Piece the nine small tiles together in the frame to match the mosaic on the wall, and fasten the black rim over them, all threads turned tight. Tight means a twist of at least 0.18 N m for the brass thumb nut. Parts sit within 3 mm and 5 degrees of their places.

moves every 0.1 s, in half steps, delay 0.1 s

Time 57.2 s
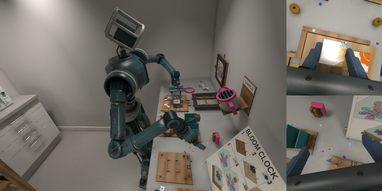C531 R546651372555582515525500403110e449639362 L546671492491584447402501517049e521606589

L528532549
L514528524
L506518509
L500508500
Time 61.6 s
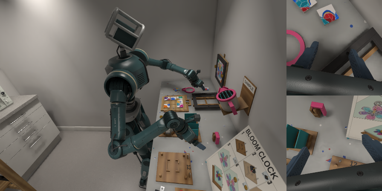C531 R546651372555582515525500403110e449639362 L607671527544582536563500422064e536620565

L554506526500424500500e560466413
L543512521502440499500e546472421
L528522517502458499500e528486437
L518522519500478500500e512494465
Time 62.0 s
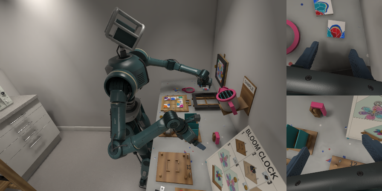C531 R546651372555582515525500403110e449640362 L617674532523582553591500459064e546615548

L515518526
L519514548
L524514564
L522508554499500498500
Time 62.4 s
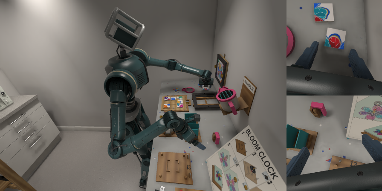C531 R546651372555582515525500403110e449639362 L621677541521582553592501462064e546614548

L515504533
L508502514
L501500504
hold
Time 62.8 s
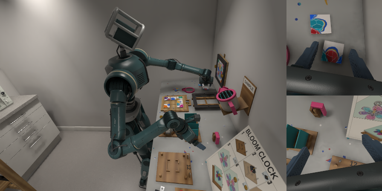C531 R546651372555582515525500403110e449639362 L623678546522582553592500462064e546614549

hold
L501516504503498501500
L504530505503496501497
L503532503
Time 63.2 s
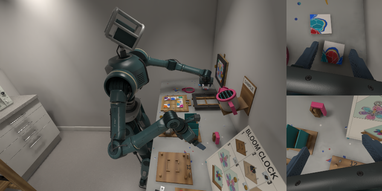C531 R546651372555582515525500403110e449639362 L623680546521582554593501463064e546614548

L501526504500498500500
L501518502
L500510500
L500504500500500500495
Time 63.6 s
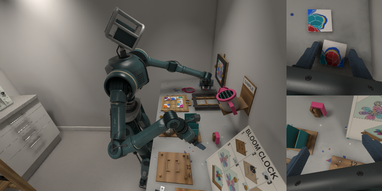C531 R546651372555582515525500403110e449639362 L624685547520582554593501464061e546616542

hold
hold
L500500500500500500490
hold
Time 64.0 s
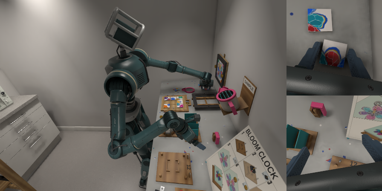C531 R546651372555582515525500403110e449639362 L624685547520582554593501464050e546617542

hold
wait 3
L500492500499500498497
L500482500
L498474494
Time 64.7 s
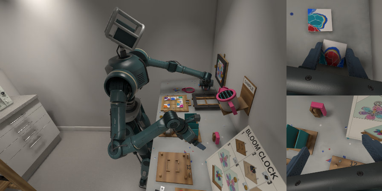C531 R546651372555582515525500403110e449639362 L624684547521582554593500464049e546616544

L495470487
L492472475
L488478464
L485482457
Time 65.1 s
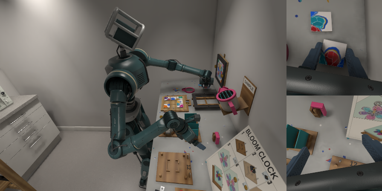C531 R546651372555582515525500403110e449639362 L623679544521582554593500464049e546615546

L484484455
L486484460
L488486470
L494492485
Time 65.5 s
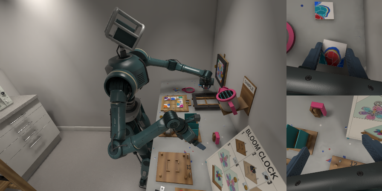C531 R546651372555582515525500403110e449639362 L619675534521582554593500464049e547614545

hold
hold
L495494498500506500500
L487486494500514500500
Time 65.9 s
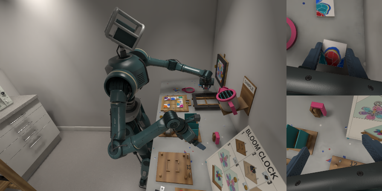C531 R546651372555582515525500403110e449639362 L618674533521582554593500464049e547614545

L471484486500532500500
L454486476500552500500
L439492466500568500500
L428496460500580500500
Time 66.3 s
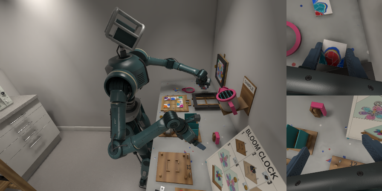C531 R546651372555582515525500403110e449639362 L610671529536582545578500438049e541613562

L422500456500584500500
L422500456500584500500
L421500454500584500500
L422502456500582500500
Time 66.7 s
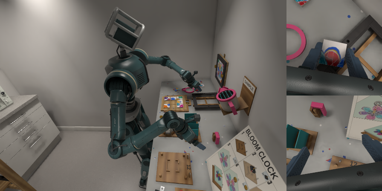C531 R546651372555582515525500403110e449639362 L595671520555581519533500406049e533611576

L419502455501584502500e457470554
L421500454501584502500e461466548
L421500454500584500500e463470541
L417502456500584500500e468472532
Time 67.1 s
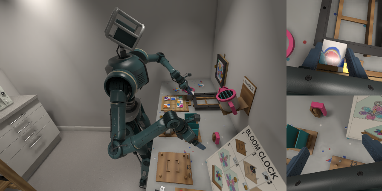C531 R546651372555582515525500403110e449639362 L577671510555582483471500404049e523605588

L416500458500584500500
L418500458500584500500
L417500456500584500500
L416500458500584500500
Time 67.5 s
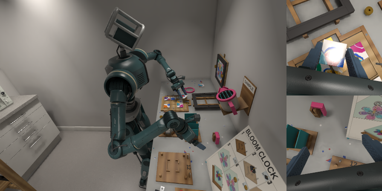C531 R546651372555582515525500403110e449639362 L559671501535582454420500440049e518600593

L420504461500582500500e524486486
L422508462500578500500e534492478
L439520471502560499500e534504473
L458530480502542499500e531508475
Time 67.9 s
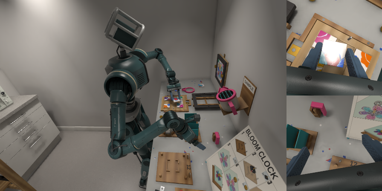C531 R546651372555582515525500403110e449640362 L541672492502582442400500497049e522597591

L479528491500524500500e519510482
L493518499
L498508501
hold
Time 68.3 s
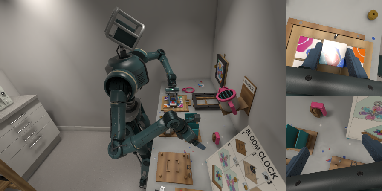C531 R546651372555582515525500403110e449639362 L535677490490582443402500518049e526599587

L502500499
hold
hold
L500508500
L501514497
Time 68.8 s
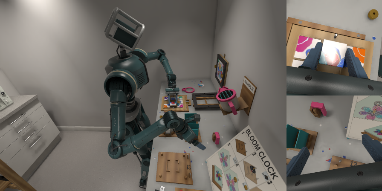C531 R546651372555582515525500403110e449639362 L535678490490582443402500518049e526600587

L501516497
L500514500
L500510500
L500506500501500502507
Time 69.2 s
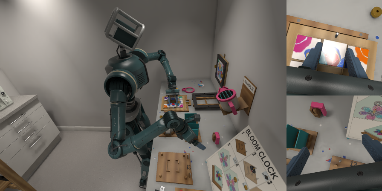C531 R546651372555582515525500403110e449639362 L535681490490582443402500518049e527601586

L500504500
hold
hold
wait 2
L500478500
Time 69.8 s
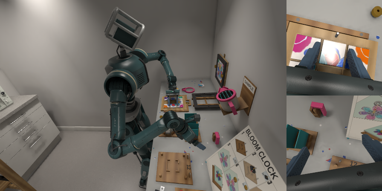C531 R546651372555582515525500403110e449639362 L535681490490582443402500518056e527601586

L500454500500500500508
L503450503499498498500
L507460506500492500500
L525476518500476500500
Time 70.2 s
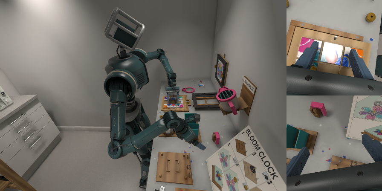C531 R546651372555582515525500403110e449639362 L536672490491582443401500515064e525597589

L541490533500458500500
L559498550500438500500
L571500560500426500500
L578500566500418500500
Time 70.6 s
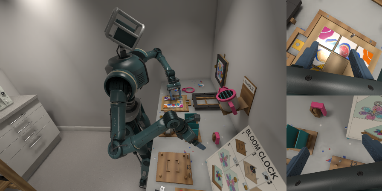C531 R546651372555582515525500403110e449639362 L548671500516582445404500472064e516596595

L578500566500416500500
L580500569500416500500e486502508
L580500569499416498500e500504500
L579498567499416498500
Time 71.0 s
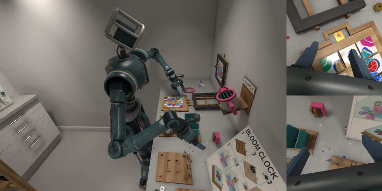C531 R546651372555582515525500403110e449640362 L566671515546582465439500421064e512597597

L578500570500414500500
L575500569498416501500
L575500569500416500500
L573500570500416500500
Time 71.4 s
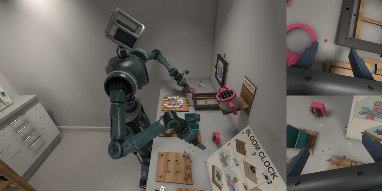C531 R546651372555582515525500403110e449640362 L581671528557582495491500400064e516600595

L573500570500416500500e549514461
L572500570500416500500
L571500569500416500500
L568500567500416500500
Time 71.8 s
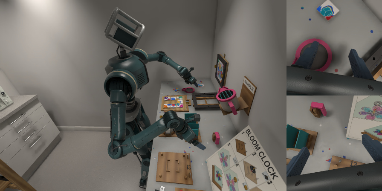C531 R546651372555582515525500403110e449639362 L597671544549582530552500415064e526604586

L567500566500418500500
L563502559500426500500
L556504553500434500500
L546514544500442500500
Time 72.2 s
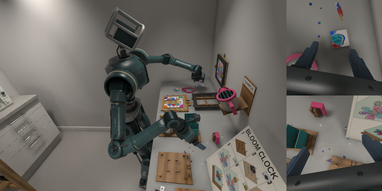C531 R546651372555582515525500403110e449639362 L613671559520582554594500465064e540608568

L538530534500456500500
L523534521502472499500
L511526511501488497500
L503514503
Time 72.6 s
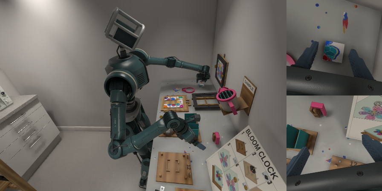C531 R546651372555582515525500403110e449639362 L618677564506582557599500488064e546611553

L503506501
hold
hold
hold
hold
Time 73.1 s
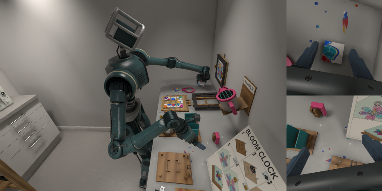C531 R546651372555582515525500403110e449639362 L619678564507582557599500488064e545611553

L501516504500498500500
L502532506500498500497
L503534503
L503524503498500501495
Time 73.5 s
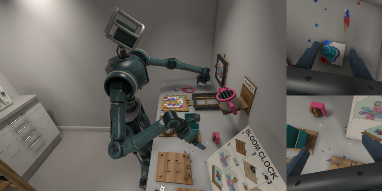C531 R546651372555582515525500403110e449639362 L619683565507582557599500489061e546613548

L501516502
L500510500500500500500
L500506500
L500502500
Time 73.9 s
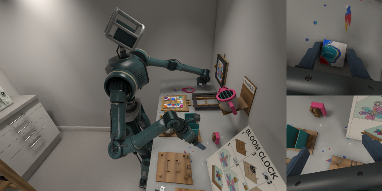C531 R546651372555582515525500403110e449639362 L619686565506582557599500489057e546614546

hold
L500500500500500500490
L500500500
hold
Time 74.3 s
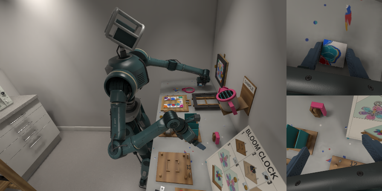C531 R546651372555582515525500403110e449639362 L619686565506582557599500489050e546614546

hold
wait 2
L500482500500500500497
L500462500
L501446502
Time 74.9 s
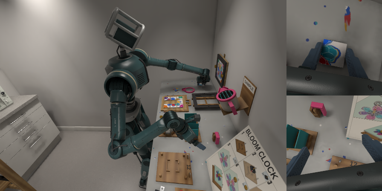C531 R546651372555582515525500403110e449639362 L619682565506582557599500489049e546613549

L500440500
L500450500
L500468500
L500484500
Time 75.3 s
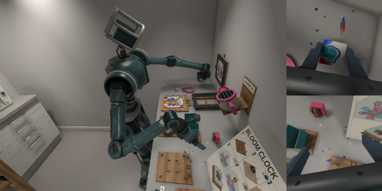C531 R546651372555582515525500403110e449639362 L619671566506582557599500489049e546608555

L500494500
hold
hold
B499500500
B491500500
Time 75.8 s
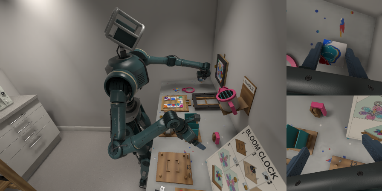C531 R546651372555582515525500403110e449639362 L619671566506582557599500489049e546608555

B477500500
B462500500
B451500500
B445500500
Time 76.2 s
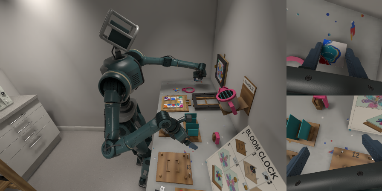C531 R535651374555582515525500403110e440639363 L608671568506582557599500489049e537608557

B447500500
B455501501
B468501501
B484500500
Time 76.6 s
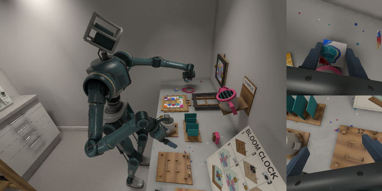C531 R513650379556582515525500403110e417639368 L585670572506582557599500489049e514608561

hold
hold
hold
hold
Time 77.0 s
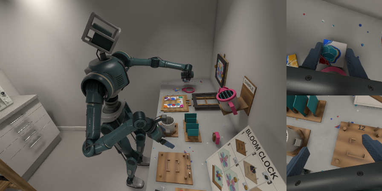C531 R511651379555582515525500403110e414639368 L584671572506582557599500489049e511608562

hold
hold
hold
L497500497500506500500
L492500490500514500500
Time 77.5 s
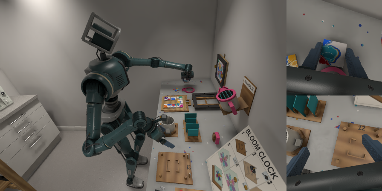C531 R511651379555582515525500403110e414639368 L584671572507582557599500488049e510608563

L483500479500532500500
L473498466500550500500
L462498455500566500500
L456500444500576500500
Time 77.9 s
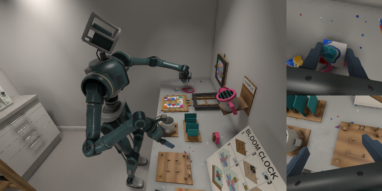C531 R511651379555582515525500403110e414639368 L579670566523582553592500460049e503608577

L451500438500584500500
L447500433500590500500
L446500431500592500500
L446502431500592500500
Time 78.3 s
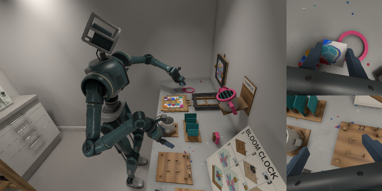C531 R511651379555582515525500403110e414639368 L568670553550582528549500413049e491604592

L446500429498592501500
L444500432501592502500e460472535
L444500432500590500500e468472528
L442500431498592501500e476474520
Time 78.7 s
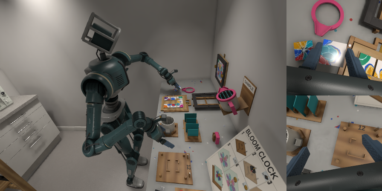C531 R511651379555582515525500403110e414639368 L555671538556582490481501402049e481599601

L443500434500588500500
L447498437500584500500
L448500441500578500500
L450500445500576500500e518490491
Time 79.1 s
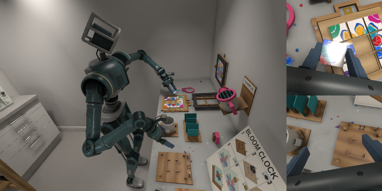C531 R511651379555582515525500403110e414640368 L542671524538582458425500433049e480596602

L450500445500576500500e526492485
L449502443500580500500
L444508443500582500500
L453518454498568501500
